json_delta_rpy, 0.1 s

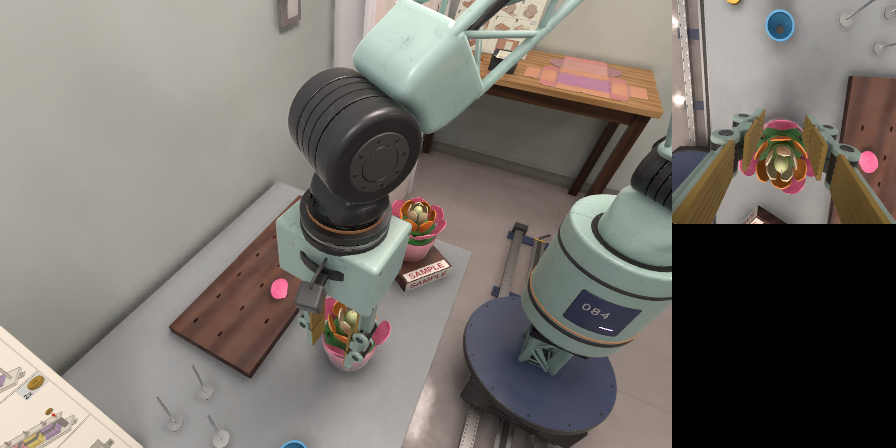R 656 -468 144, -1 -3 -100, -8 -100 3, 52. Camera 907 -343 636, -65 -33 -68, -48 88 3

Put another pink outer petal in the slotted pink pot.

{"arm": {"position": {"x": -6.8, "y": -14.6, "z": 0.9}, "rotation": {"roll": -0.1, "pitch": 0.0, "yaw": -6.8}}}
